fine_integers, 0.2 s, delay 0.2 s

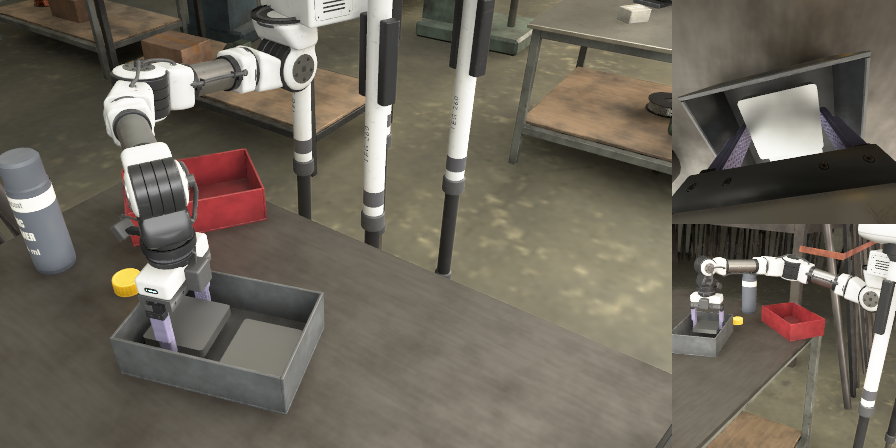R 679 449 45, 0 -1 -100, -77 -63 1, 91. Camera 836 1067 643, -45 -67 -58, -83 56 -1
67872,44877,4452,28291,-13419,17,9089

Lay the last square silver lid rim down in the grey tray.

67874,44919,1959,28233,-13538,20,10289
